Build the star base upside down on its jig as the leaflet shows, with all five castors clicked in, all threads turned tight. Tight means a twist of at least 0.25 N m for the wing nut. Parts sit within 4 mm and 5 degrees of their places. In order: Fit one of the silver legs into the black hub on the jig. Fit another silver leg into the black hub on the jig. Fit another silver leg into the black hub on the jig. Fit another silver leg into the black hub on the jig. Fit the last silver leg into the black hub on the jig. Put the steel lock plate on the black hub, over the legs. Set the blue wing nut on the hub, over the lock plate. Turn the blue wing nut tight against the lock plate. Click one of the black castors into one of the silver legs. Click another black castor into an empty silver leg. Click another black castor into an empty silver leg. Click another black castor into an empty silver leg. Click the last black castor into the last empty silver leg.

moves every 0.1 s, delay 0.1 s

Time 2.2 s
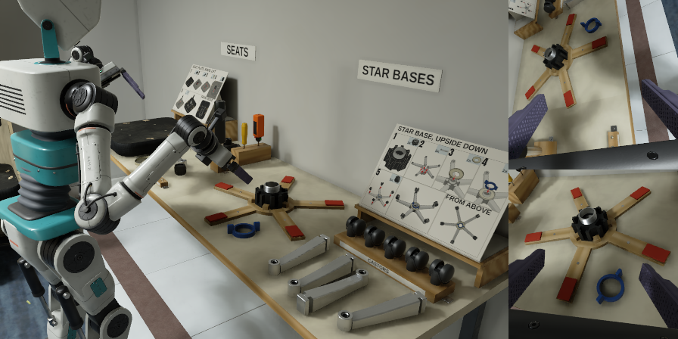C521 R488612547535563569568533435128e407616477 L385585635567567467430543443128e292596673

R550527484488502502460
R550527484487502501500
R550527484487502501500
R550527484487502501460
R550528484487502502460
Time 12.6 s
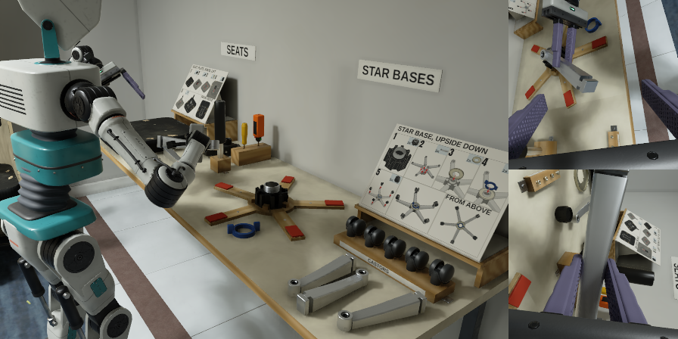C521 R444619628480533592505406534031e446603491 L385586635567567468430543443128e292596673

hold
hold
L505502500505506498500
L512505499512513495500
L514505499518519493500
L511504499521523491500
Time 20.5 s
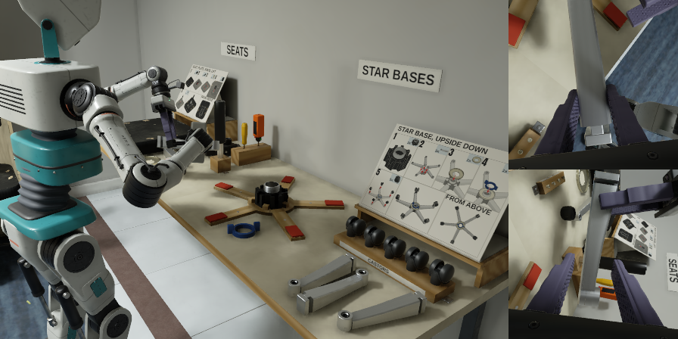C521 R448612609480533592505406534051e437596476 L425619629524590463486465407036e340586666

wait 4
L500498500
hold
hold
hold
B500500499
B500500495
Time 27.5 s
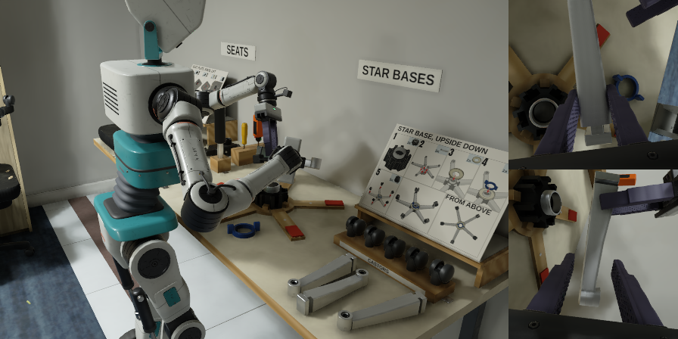C521 R531612570513533594517406530051e475596448 L517618596509590457454465418036e450586660

hold
hold
L500499500
hold
hold
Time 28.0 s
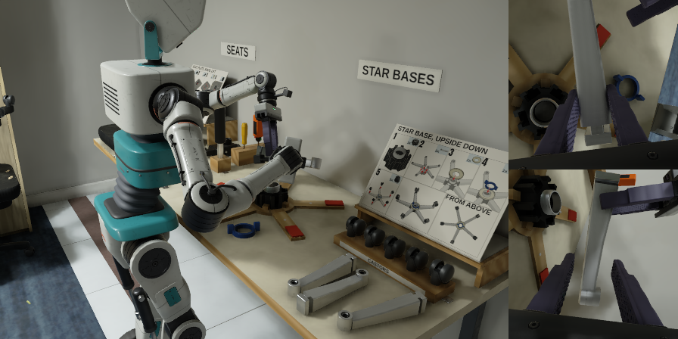C521 R532612570513533594517406530051e475596449 L517618596510590457454465418036e450586661

R503501499500500501500 L502501500500500500500
R517505495499502504500 L513510498501498499500
R532510490497505509500 L527520497503495498500
R542514486495510519500 L538529501509487496500
R545517483492515527500 L543535509514479493500
R543517481491518529500 L538536522516477493500
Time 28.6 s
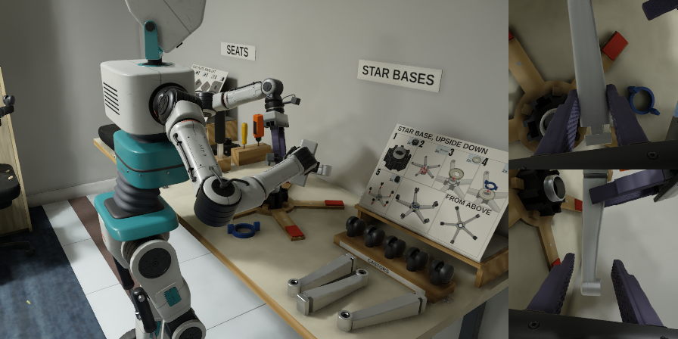C521 R544617567515540591534412533051e484592450 L527627596515592465463472411036e454586655

R541517478492521528500 L529535533516478494500
R539518474492523527500e520487508 L519532534513482496500
R536519472492524526500 L510530527508488497500
R531519468493526525500 L505528517504494498500
R525519463493528523500 L502525510
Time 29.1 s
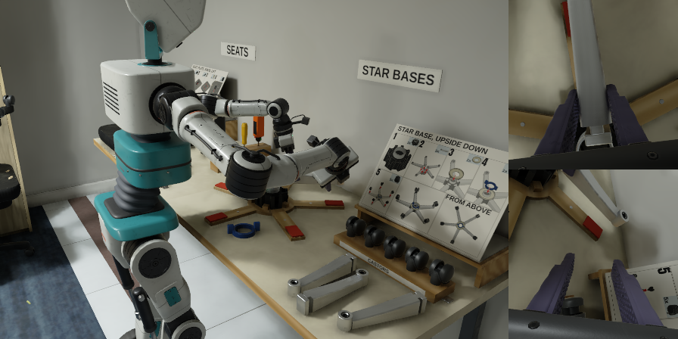C521 R567627554520564574584450521051e498580454 L541646611529596498496499400036e456588650

R514520458493529521500 L501514504
R503519456494530520500
R492516455495531518500
R483515456494532516500
R479516457494533514500
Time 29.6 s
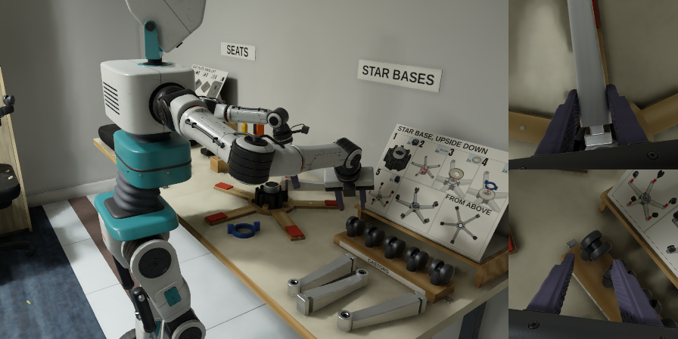C521 R574637531526582551595488472051e498568451 L542653614529596499497500400036e455591649

R480518459495533512500
R481523460496532510500
R482528463497528508500
R486530474498519505500
R492527485499510502500
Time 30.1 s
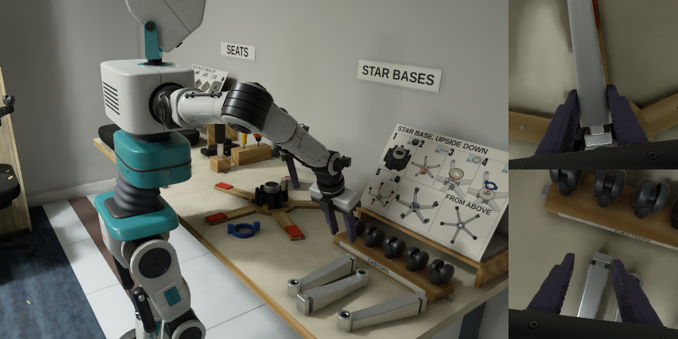C521 R564649508530592525564500423051e497544451 L541653614529596499497500400036e455591649

R497516493
R499505498
hold
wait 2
L500500499
L501500498
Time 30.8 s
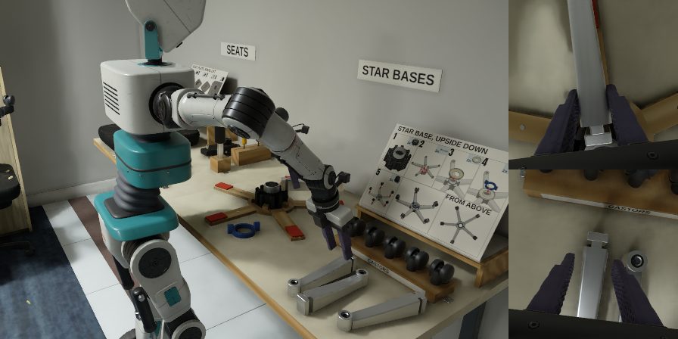C521 R562657504531593522557500418051e497547451 L541653614529596499497500400036e455591649

L501502498500501499500
L500504499
L500505500
L500504500
L500504500
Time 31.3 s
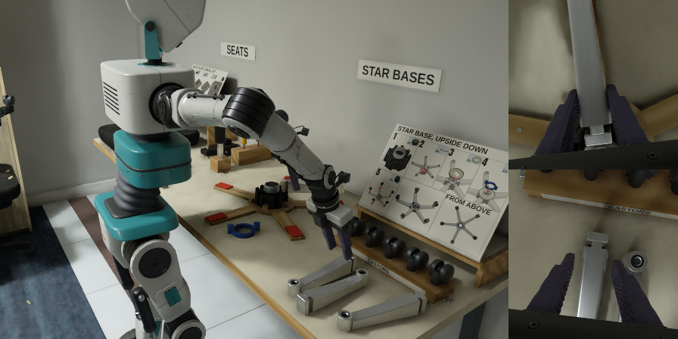C521 R562657504531593522557500418051e497547451 L542655614529596499497500400036e455591649

L500505500
L500505500
L500504500
L500504500500501500500
L500505499
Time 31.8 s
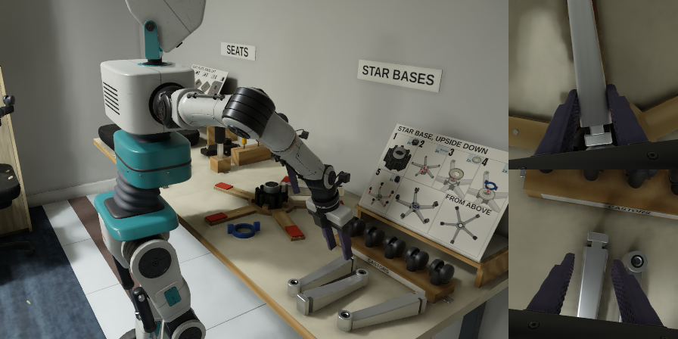C521 R562657504531593522557500418051e497547451 L542658613529596499497500400036e455593648

L500505499
L500504499
R500500500 L500504500
L500505500
L500505500500501499500
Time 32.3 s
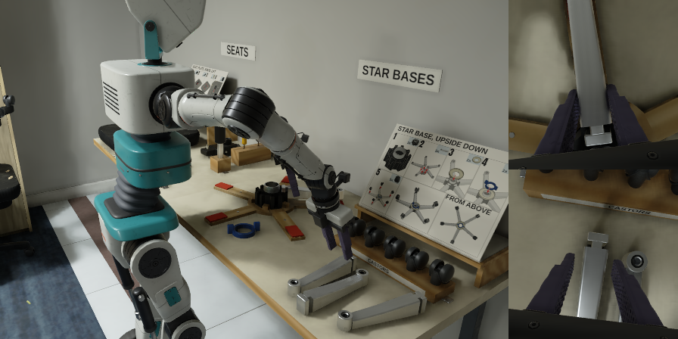C521 R562657504531593522557500418051e497547451 L542661613529596499496500400036e455594647

L500505499
L500504499
L500504499
L500505499500501500500
L500504499
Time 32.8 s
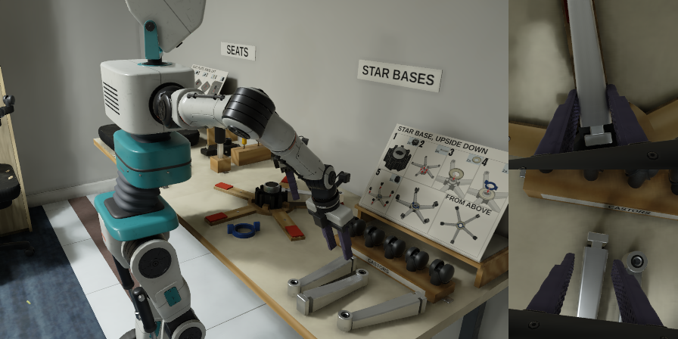C521 R562657504531593522557500418051e497547451 L542664613529596499495500400036e454595647

hold
L500501500
hold
hold
R500509498 L500501500499500499515
R500517497499500500500
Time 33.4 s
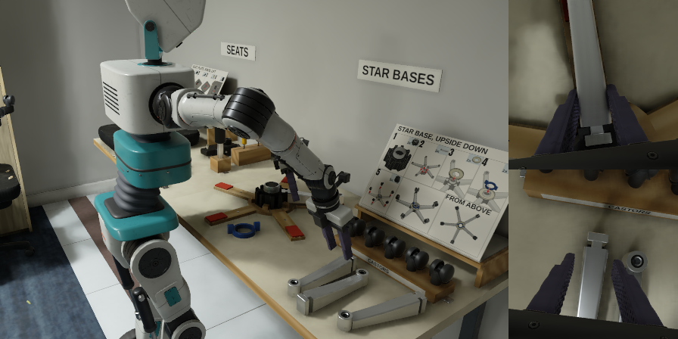C521 R562657504531593522557500418051e497547451 L542665613529596498494500400036e454595646

R500522498
R500523499
R500520500
R500516500500500500460
R500509500500500500460
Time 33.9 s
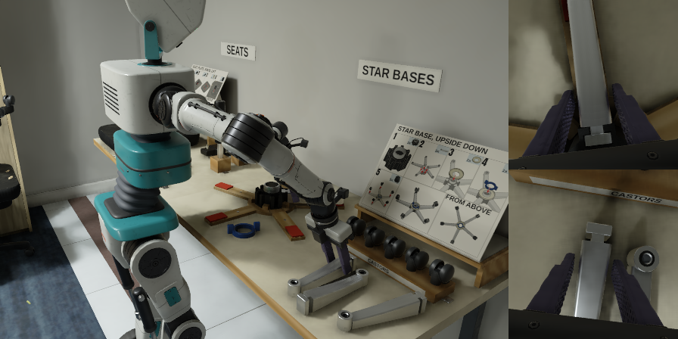C521 R562669503531593521557500418051e497559449 L542665613529596498494500400051e454596647

R500502500500500499460
R500499500
hold
R500500500500500500490
R500498500500500500490 L500497500
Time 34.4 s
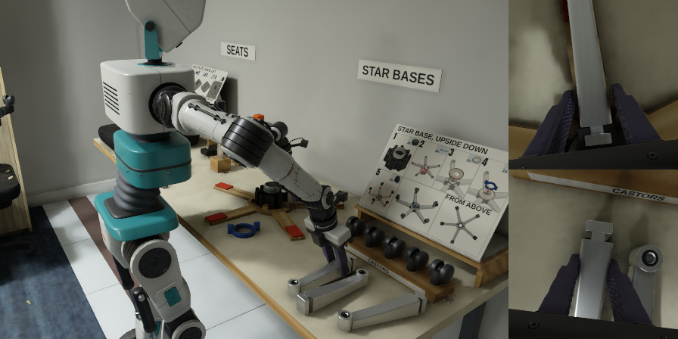C521 R562670503531593521557499418037e497561449 L542665613529596498494500400051e454596647

R500485500500500500490 L500483500
R500469500 L499468501
R498459503 L492460505500499500500
R496458508 L482459511500497501500
R488464521 L467467520499493502500
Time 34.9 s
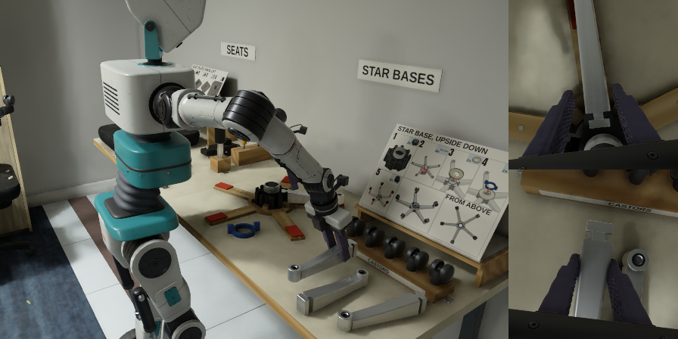C521 R561657504532592521557499418037e498548451 L539651614530595498495500400051e454592651

R480473535500500501500 L455478529499489503500
R474482545 L448489533499485504500
R472490549 L446496533498482505500
R473495547 L449500531498481505500
R475498542 L454501529499482505500
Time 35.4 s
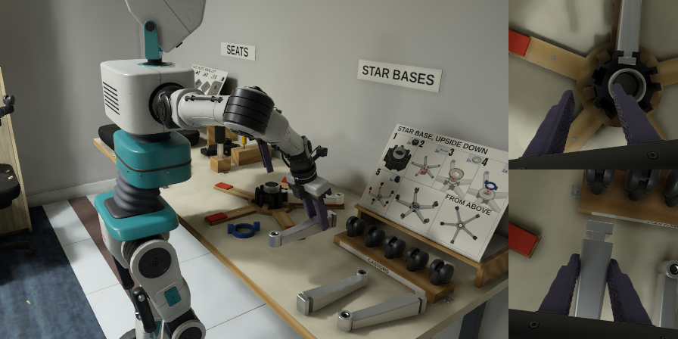C521 R548646525531593521557499418037e497547451 L513642629525597503521497402051e439592670

R475500542e501590508 L453501530500481505500
R474500547e508587526 L449501533500479505500
R471499553500500500500e516574541 L447502536499478504500
R469500553e518561550 L447502538500478504500
R469500552e517552557 L448502539501478504500
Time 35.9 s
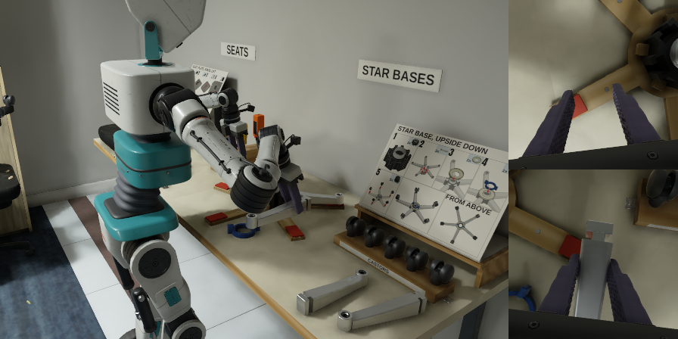C521 R532645551532592521557499418037e500591460 L485642646516598509557498418051e417594682

R470500552e518540560 L450501541501478504500
R470500552e524520560 L451501543501478503500
R469500552500500501500e529503559 L453501544502478503500
R470501551e527495559 L455501546502479502500
R471503549e521492558 L457501547502479502500
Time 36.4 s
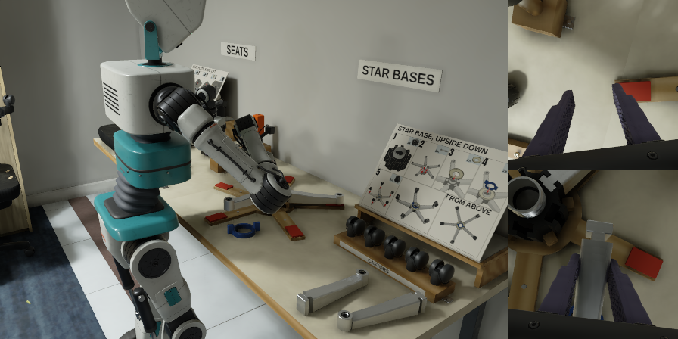C521 R514645579532592521556499417037e511608494 L457642669506599516586503448051e388587690

R474505544e515490552 L458500549503478502500
R478508537e510489543 L461500551504478501500
R483512528e507490532 L463500551504479500500
R487516520e504492521 L464499552505479500500
R492514511e502495511 L466499553505479500500
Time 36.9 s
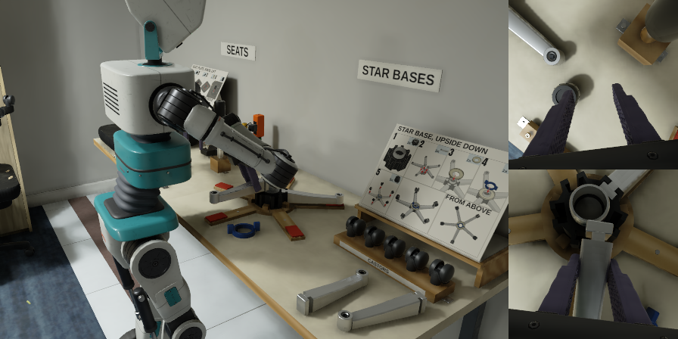C521 R501651600532593521556499417037e518603521 L433643696497597522599506488051e363570689

R497506504 L467500554505479500500
L468500555506479499500
L469499556506479499500
L469502555506481499500
L469506554506482498500
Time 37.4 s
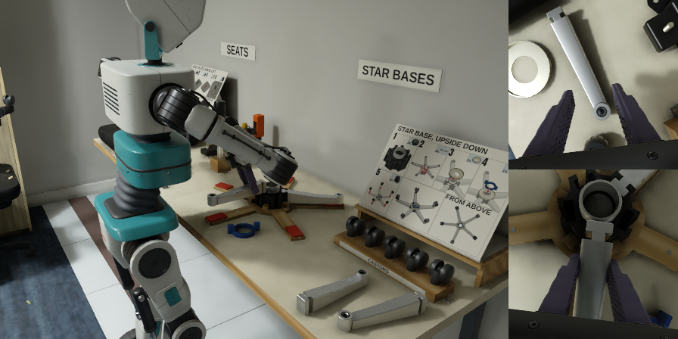C521 R500653601531593521556500417037e518602524 L414643726487595528596504529051e354558685

L471512551506485499500
L475520546505490499500
R500500500 L481527534503494499500
L490529519
L496523507
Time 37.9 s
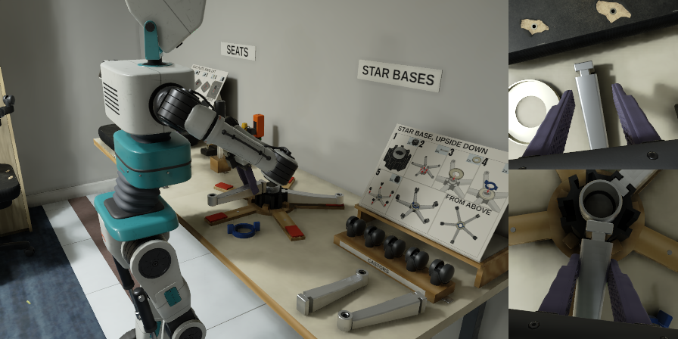C521 R500653602531593521556500417037e518602524 L399653750482593532587500550051e355561686

L499511502
L501502500501500500500
hold
hold
R499499501
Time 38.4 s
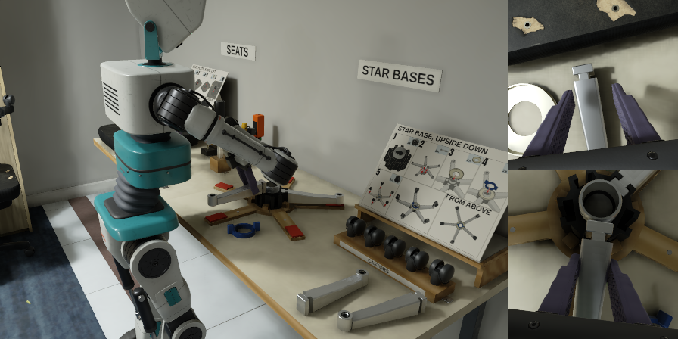C521 R500654601531593521556500417037e518602524 L399657751482593533587499549051e357564686

R498500502500501500500e502496504
R498502501e503494504
R499504501e503495502
R499505500e502496501
R500504500e501498500
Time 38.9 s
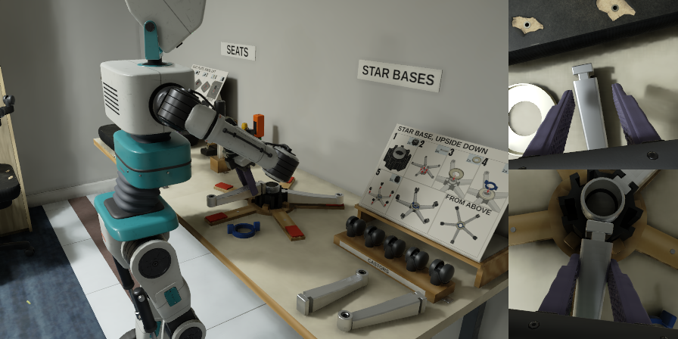C521 R499655602532593521556500417037e519600525 L399657751482593533587499549051e357564686

R500505500
R500505499
R500505499
R500505500
R499505500500501501500
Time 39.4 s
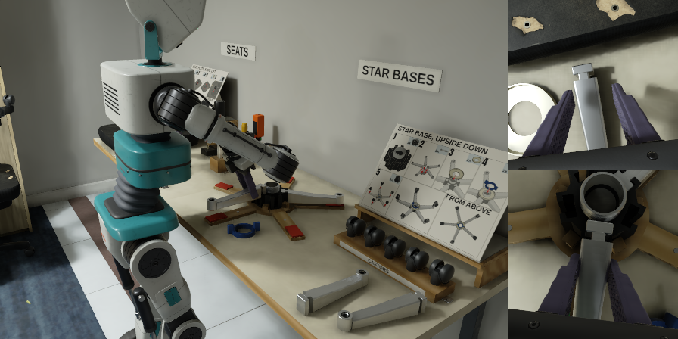C521 R500658602532593521556500417037e519600525 L399657750482593533587499549051e357564686

R499504500
R499504501
R500505500
R500505500
R500505500
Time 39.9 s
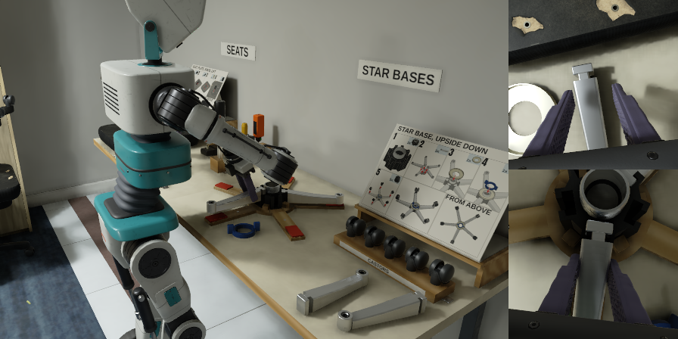C521 R499661602531593521555500416037e518602524 L399657751482593533587499549051e357564686

R499505500
R499505500
R500505500500501500500
R500504500
R499504500
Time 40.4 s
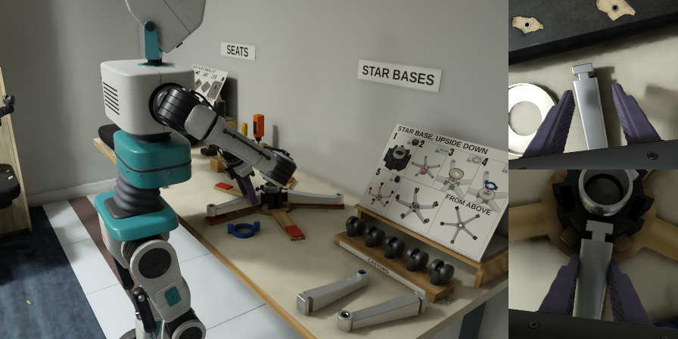C521 R499664602532593521554500416037e517603524 L399657751482593533587499549051e357564686

R499505500
hold
R500499500
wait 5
R500500500500500500516
hold
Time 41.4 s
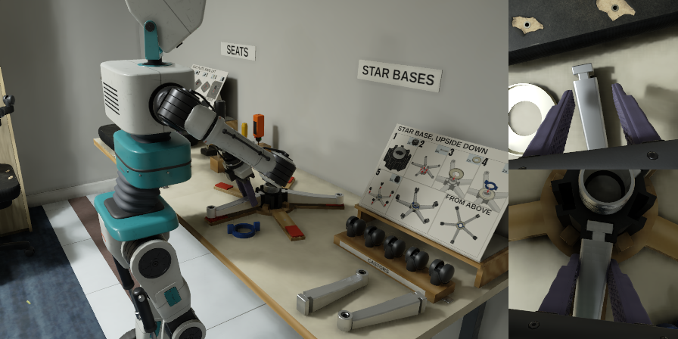C521 R499666602532593521554500416037e517604524 L399657751482593533587499549051e357564686

hold
hold
hold
hold
hold
R500489500
